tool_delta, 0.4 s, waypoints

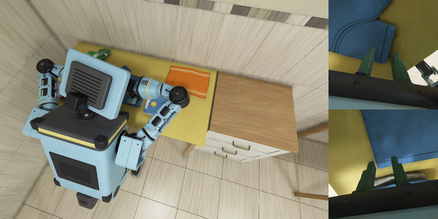R -200 930 492, 1 100 0, 25 0 97, 32. L -427 930 485, 0 100 -1, 26 -1 -97, 32. Base. Camera 1787, 0 90 43, 100 1 0

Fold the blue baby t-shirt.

R500498508500500500500 L502500508500500500500 B500500500
